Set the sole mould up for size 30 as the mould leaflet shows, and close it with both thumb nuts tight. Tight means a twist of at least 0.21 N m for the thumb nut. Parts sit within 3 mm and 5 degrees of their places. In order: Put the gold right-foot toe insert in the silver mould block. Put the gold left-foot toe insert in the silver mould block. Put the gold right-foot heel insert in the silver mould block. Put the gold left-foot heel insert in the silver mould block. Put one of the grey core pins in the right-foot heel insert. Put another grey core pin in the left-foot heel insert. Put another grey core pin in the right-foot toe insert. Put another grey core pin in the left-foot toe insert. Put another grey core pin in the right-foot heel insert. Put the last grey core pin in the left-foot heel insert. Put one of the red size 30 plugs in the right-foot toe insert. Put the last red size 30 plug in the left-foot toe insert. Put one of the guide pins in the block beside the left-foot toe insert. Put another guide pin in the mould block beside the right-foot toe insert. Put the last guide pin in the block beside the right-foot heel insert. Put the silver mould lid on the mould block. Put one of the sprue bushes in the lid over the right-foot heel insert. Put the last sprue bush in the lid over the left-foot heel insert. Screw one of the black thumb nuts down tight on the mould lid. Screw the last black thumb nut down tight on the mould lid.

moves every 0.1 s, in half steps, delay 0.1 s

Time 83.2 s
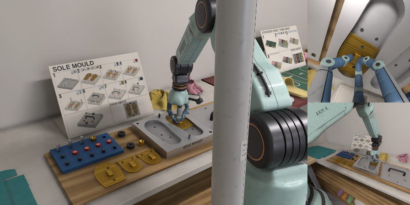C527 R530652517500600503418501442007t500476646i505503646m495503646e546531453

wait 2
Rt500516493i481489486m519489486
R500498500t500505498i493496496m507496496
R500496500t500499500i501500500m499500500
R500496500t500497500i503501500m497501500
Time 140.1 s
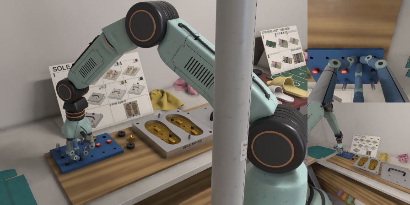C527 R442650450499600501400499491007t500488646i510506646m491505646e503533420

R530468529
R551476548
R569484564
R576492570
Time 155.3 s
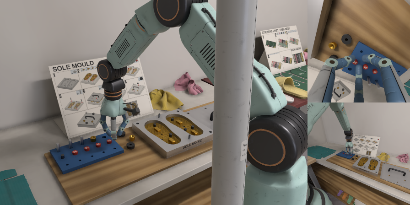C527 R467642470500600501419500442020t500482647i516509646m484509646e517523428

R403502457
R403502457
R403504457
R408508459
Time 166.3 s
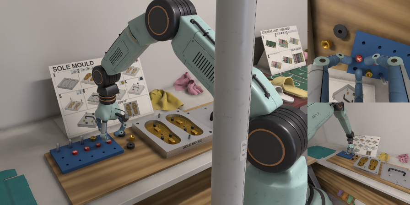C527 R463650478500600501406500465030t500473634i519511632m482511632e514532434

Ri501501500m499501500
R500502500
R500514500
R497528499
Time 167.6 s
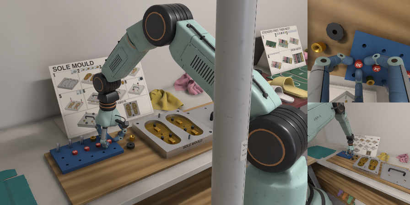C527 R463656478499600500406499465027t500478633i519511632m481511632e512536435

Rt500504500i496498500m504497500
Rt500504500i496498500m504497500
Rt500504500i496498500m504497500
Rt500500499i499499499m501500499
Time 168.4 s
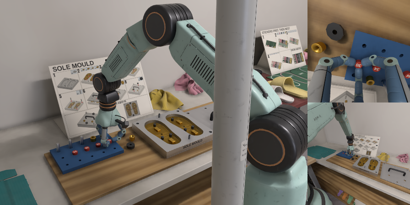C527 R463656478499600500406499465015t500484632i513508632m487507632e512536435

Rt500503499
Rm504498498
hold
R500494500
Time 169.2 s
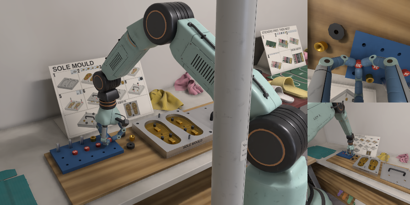C527 R463654478499600500406499465014t500484632i513507632m487507632e513535435

R532472514500490500500
R559476525500482500500
R578484534500476500500
R588490538499472498500
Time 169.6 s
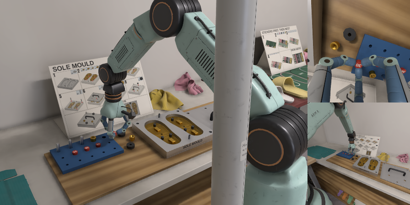C527 R470648481499600501409499458014t500484632i513507632m487507632e518529435

R591496539499472498500
R591500539499474498500
R592500541502474499500
R589500540502472499500
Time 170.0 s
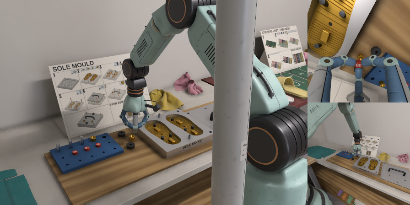C527 R489647490499600500420499440014t500484632i513507632m487507632e527525439

R591500539499472498500
R589498540499474498500
R591500539502472499500
R591502539502472499500
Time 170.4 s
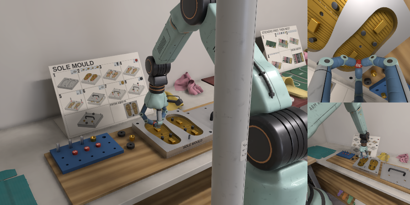C527 R509647499499600500434499425014t500484632i513507632m487507632e537524443

R589502540501472497500
R586504539499474498500
R580508533500476500500
R559514525502482499500
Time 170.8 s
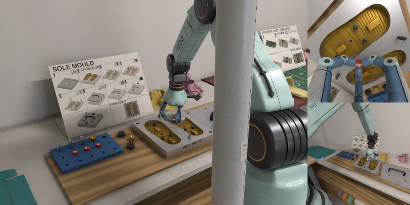C527 R528647507500600500450500413014t500484632i513507632m487507632e546524448

R537514515502490499500
R517508508
hold
hold
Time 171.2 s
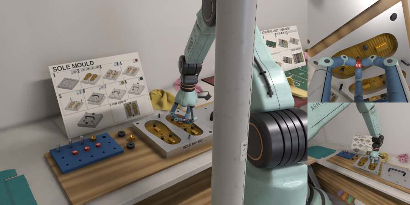C527 R537649511499600501458500409014t500484632i513507632m487507632e550526451

hold
hold
R500508500500498500500
R500516500
R499516498
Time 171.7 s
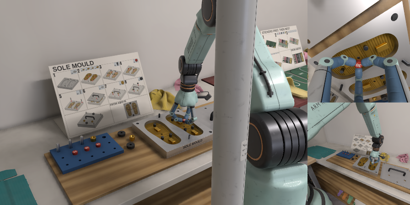C527 R537650511499600501459501409014t500484632i513507632m487507632e550527451

R499512498
R500510500
R500510500
R500512500
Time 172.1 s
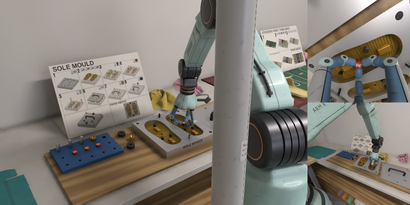C527 R537653511499600501459500409014t500484632i513507632m487507632e550528452

R500512500
hold
hold
hold
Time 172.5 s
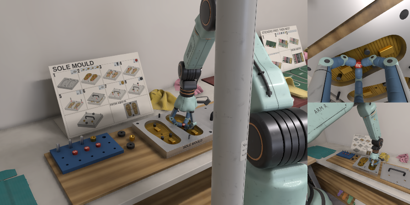C527 R537655511499600501459500409014t500484632i513507632m487507632e550530453

R500500500500504500500t500501499i498498499m502499499
R500500500500506500500t500501500i499500500m501500500
R500498500500502500500t500498500i502501500m498501500
R500496500500496500500t500496500i504502500m496502500
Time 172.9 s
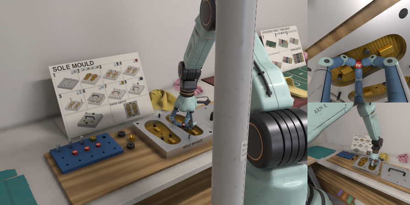C527 R537655511499600501457500410015t500484632i513507633m487507632e549530453

R500494500
R500492500
R500484500i501501500
R497476499t500498500i502502500m497502500
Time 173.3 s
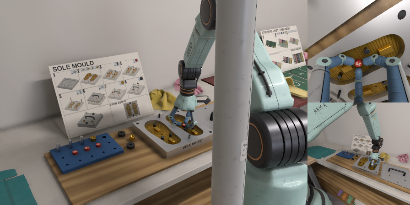C527 R537654511499600501459500409023t500480632i517509633m483509632e550529452

R483470490i502502500
R462466482t500498500
R435472469
R413482459
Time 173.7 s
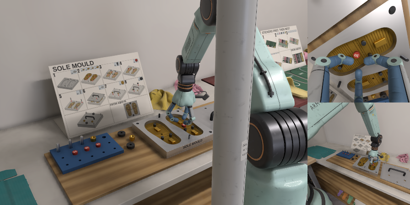C527 R533648509499600501458501409028t500478632i519511633m481511632e548525449

R403492452
R401496451
R401498451
R401500451
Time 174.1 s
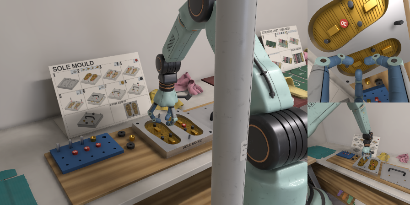C527 R513645500500600501459501409029t500478632i519511633m480511632e539522443

R401500451
R401500451
R401500451
R403500452
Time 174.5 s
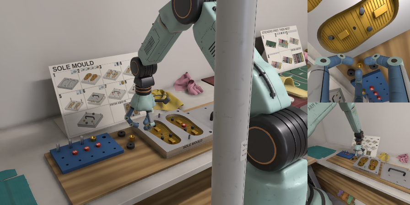C527 R492645489500600501458501409029t500478632i519511633m480511632e529523437

R401500453
R403500452
R400502450
R403502452
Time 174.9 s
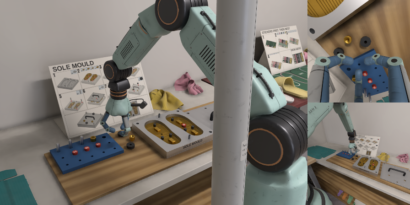C527 R470645478500600501458501409029t500478632i519511633m480511632e518526432

R404508454
R412514457
R436520469
R461520480
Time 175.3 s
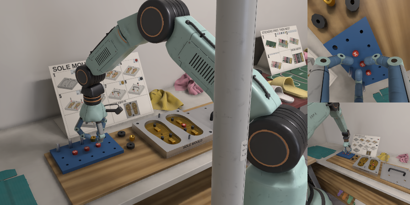C527 R452646469500600501458501409029t500478632i519511633m480511632e508533428

R483514490
hold
hold
hold
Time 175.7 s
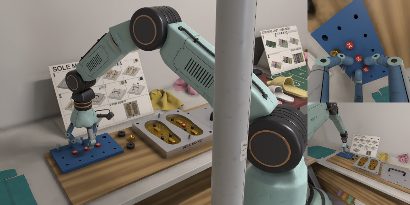C527 R445649465500600501458500409029t500478632i519511633m480511632e504537427

R498516501
R498530501498498501500
R500528500
R500520500
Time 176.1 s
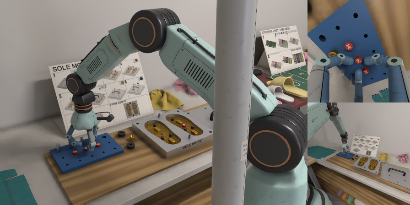C527 R445653465499600500459500409029t500478632i519511633m480511632e504539428

R500514500
R500508500
hold
hold
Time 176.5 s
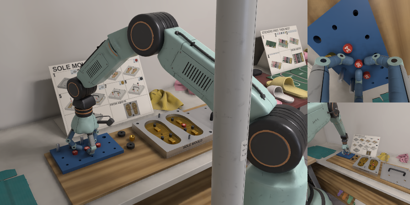C527 R444656465499600500459499409029t500478632i519511633m480511632e503541428

Rt500506500i496497500m504498500
hold
Ri496497500m504498500
Rt500504500i495498500m504498500
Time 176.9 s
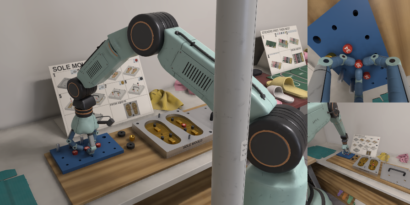C527 R445656465499600500459499409021t500483632i516509633m483510632e503541428

Ri495498500m504498500
Rt500501500i498499500m504498500
Ri499499499m501500500
Rt500502498i496497496m503498497
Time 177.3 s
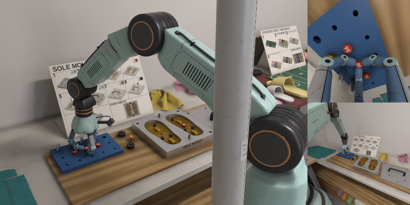C527 R445656465499600500459499409016t500484633i514508634m486508633e503541428

Ri495497496
Ri496498498m502498498
Rm502499499
hold
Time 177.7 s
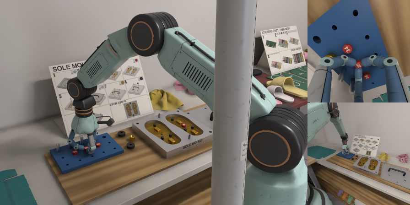C527 R445656465499600500459499409015t500485632i513507632m486508632e503541428

hold
R500496500
R500488500
R500480500
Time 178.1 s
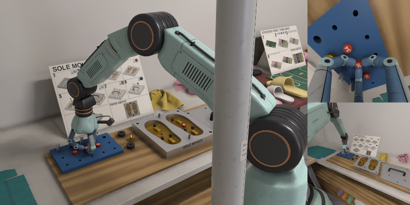C527 R445656465499600500459499409015t500485632i513507633m486508632e503541428

R503474501
R518470507
R538470516
R564476527
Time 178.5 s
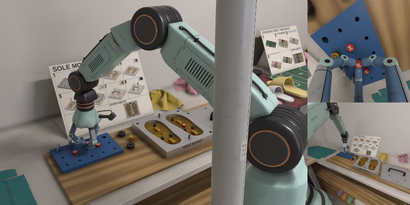C527 R447650466499600500459500409015t500485632i513507633m486508632e505537428

R583484536
R594490540
R596496541
R598500540
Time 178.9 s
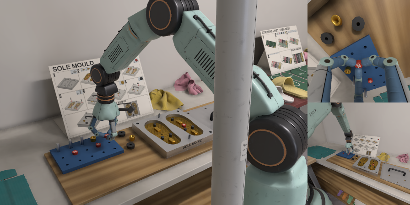C527 R465647474499600500459499409015t500485632i513507633m486508632e514529431

R595500539
R595500539
R596500541
R596500541501502497500
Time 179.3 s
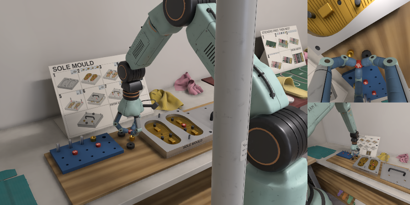C527 R486647483499600500459499409015t500485632i513507633m486508632e525524435

R594502540t500501499m503499498
R593504538i497498498
R585508535
R566512526
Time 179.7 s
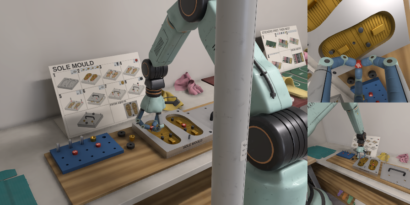C527 R506647492499600500459500409015t500484632i513507633m486508632e534521439

R540514518
R518510507
R505504502
R500500500502500499500
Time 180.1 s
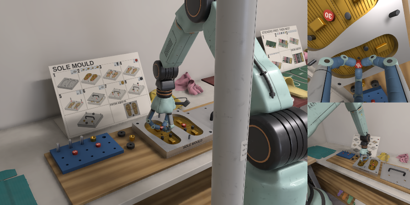C527 R514650495499600500459500409015t500484632i513507633m486508632e538522443

hold
hold
R499508498
R499514498
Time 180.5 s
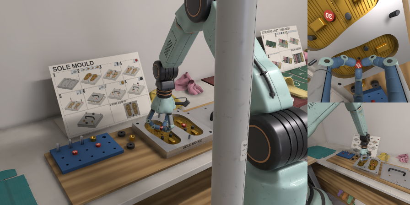C527 R514650495500600501459501409015t500484632i513507633m486508632e538522442

R499514498
R498512501
R498510501
R500510500
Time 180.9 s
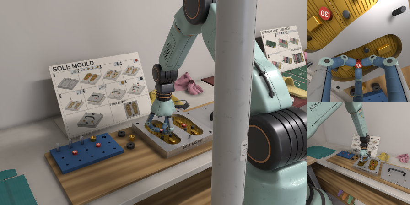C527 R514653495500600501459501409015t500484632i513507633m486508632e537524444

R500512500
R500512500
hold
hold
